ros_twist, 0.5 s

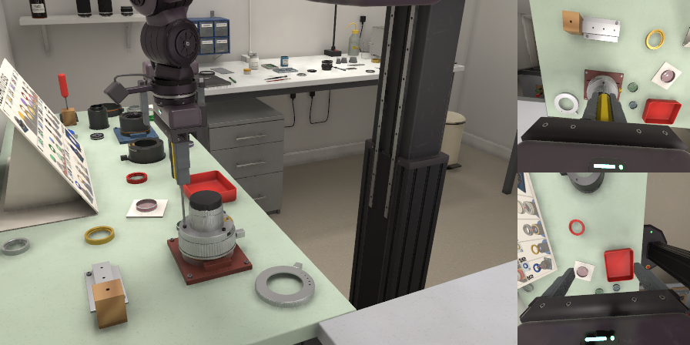R 380 -201 174, 0 0 -100, -100 0 0, 110. L 447 101 170, -1 0 -100, 1 -100 0, 20. Base. Camera 611 774 471, -38 -84 -40, -91 41 1

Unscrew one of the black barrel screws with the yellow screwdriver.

right_twist: {linear: {x: 0.000, y: 0.000, z: 0.000}, angular: {x: 0.00, y: 0.00, z: 0.00}}
right_gripper: {position: 0.110}
left_twist: {linear: {x: -0.001, y: 0.003, z: 0.000}, angular: {x: 0.01, y: -0.01, z: 2.24}}
left_gripper: {position: 0.000}
cmd_vel: {linear: {x: 0.000, y: 0.000}, angular: {z: 0.000}}
